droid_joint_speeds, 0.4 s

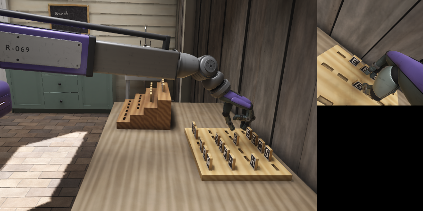R joints -19 83 203 -19 -43 28, 823 234 81, 10 0 -99, 99 0 10, 21, tips 15 30 122, 24 65 123, 7 66 123, -9 31 78, -18 32 70. Torso joints 658. Base. Camera 526 -543 382, 5 96 -29, 100 -4 3

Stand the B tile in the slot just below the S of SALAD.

[0.00, 0.00, -0.002, 0.00, 0.00, 0.00, 0.78, 0.000, 0.000, 0.000, 0.000, 0.000, 0.000, 0.000, 0.000, 0.000, 0.000, 0.000, 0.000, 0.000, 0.000, 0.000, 0.000, 0.000, 0.000, 0.000]
